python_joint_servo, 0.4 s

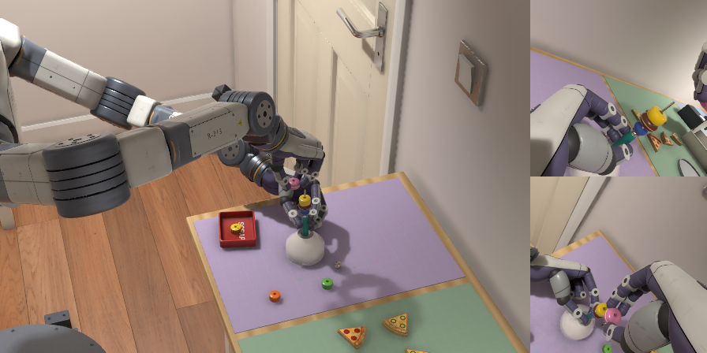R joints -39 128 37 106 98 -41 29, 575 -273 989, 0 0 -100, 96 29 0, 14, tips 15 31 124, 24 61 125, 6 61 125, -10 43 56, -22 42 51. L joints 51 -2 -62 64 80 -17 45, 602 -263 876, -20 -96 -21, -98 20 -1, 6, tips 15 -35 125, 24 -56 126, 5 -57 125, -10 -43 56, -22 -42 51. Torso joints 601. Camera 179 -1392 1973, 23 74 -63, 95 -30 -1
right.servo_j([-0.678, 2.226, 0.639, 1.857, 1.703, -0.711, 0.512])
right.gripper.move(0.014)
right.move_thumb(0.015, 0.031, 0.124)
right.move_index(0.024, 0.061, 0.125)
right.move_middle(0.006, 0.061, 0.125)
right.move_ring(-0.010, 0.043, 0.056)
right.move_little(-0.022, 0.042, 0.051)
left.servo_j([0.886, -0.027, -1.078, 1.123, 1.389, -0.291, 0.785])
left.gripper.move(0.006)
left.move_thumb(0.015, -0.035, 0.125)
left.move_index(0.024, -0.056, 0.126)
left.move_middle(0.005, -0.057, 0.125)
left.move_ring(-0.010, -0.043, 0.056)
left.move_little(-0.022, -0.042, 0.051)
torso.move(0.601)

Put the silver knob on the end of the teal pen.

right.servo_j([-0.747, 2.270, 0.666, 1.781, 1.739, -0.678, 0.471])
right.gripper.move(0.000)
right.move_thumb(0.016, 0.043, 0.121)
right.move_index(0.023, 0.055, 0.123)
right.move_middle(0.006, 0.056, 0.123)
right.move_ring(-0.010, 0.042, 0.056)
left.gripper.move(0.000)
left.move_thumb(0.018, -0.053, 0.119)
left.move_index(0.021, -0.045, 0.122)
left.move_middle(0.006, -0.051, 0.123)
left.move_ring(-0.011, -0.043, 0.056)
